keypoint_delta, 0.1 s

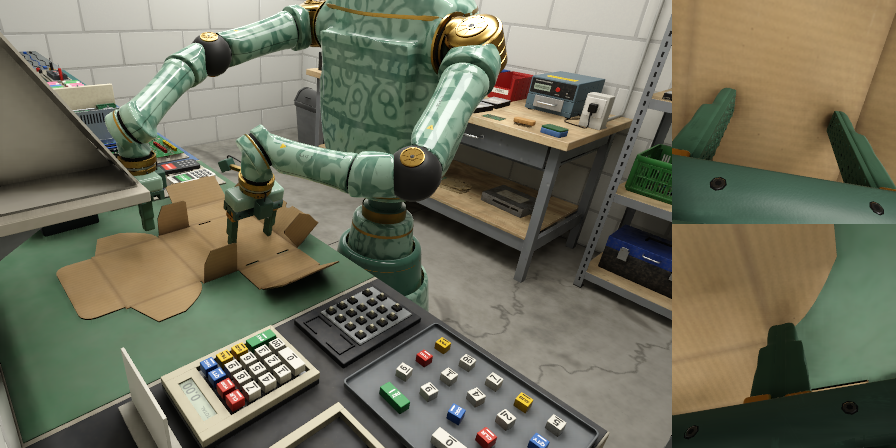R -367 474 846, 0 100 1, -65 0 76, 0. L -156 492 850, -14 97 17, 76 0 65, 76. Base. Camera 504, 3 47 88, 100 -5 0

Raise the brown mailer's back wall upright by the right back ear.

R508500506496500497496500497 L500511499505500504499501497 B500500500
